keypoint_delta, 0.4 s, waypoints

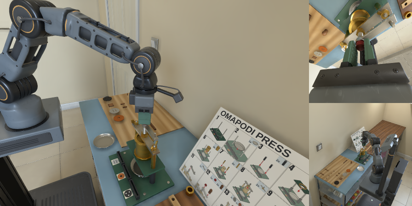R -17 308 439, 0 100 0, -3 0 -100, 19. Base. Camera 557, 2 49 87, 100 -5 0

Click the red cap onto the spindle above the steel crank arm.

R500500500500500513500500487 B500500500
